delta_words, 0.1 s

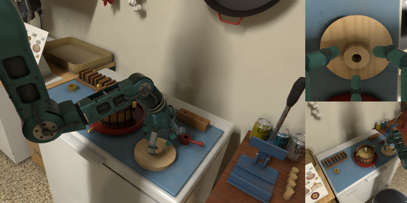R 60 545 577, 0 100 0, -98 0 -20, 64, tips 0 -40 152, 35 20 152, -35 20 152. Base. Camera 611, 5 54 84, 100 -8 0

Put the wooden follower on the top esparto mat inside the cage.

R down 14 tipaway 0 close 8t500504500i496498500m504497500 B500500500
